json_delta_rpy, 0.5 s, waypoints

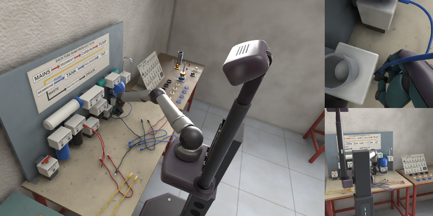R 710 -330 53, 42 44 -79, -5 -86 -51, 0, tips 12 39 103, 18 61 108, 6 45 62, -10 44 55, -22 42 51. Base. Camera 44 755 1161, 19 -76 -62, -93 -35 14

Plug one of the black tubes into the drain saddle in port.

{"arm": {"position": {"x": -1.8, "y": -0.4, "z": -0.4}, "rotation": {"roll": 0.1, "pitch": 0.0, "yaw": -0.1}, "thumb": {"thumb_x": 5.3, "thumb_y": -7.3, "thumb_z": 3.3}, "index": {"index_x": 0.0, "index_y": 0.8, "index_z": -1.0}, "middle": {"middle_x": 0.0, "middle_y": -1.1, "middle_z": 10.6}, "ring": {"ring_x": 0.1, "ring_y": -1.5, "ring_z": 6.4}, "little": {"little_x": 0.9, "little_y": -2.2, "little_z": 7.2}}, "base": {"forward": 0.2, "left": -0.5, "turn_left": 0.0}}
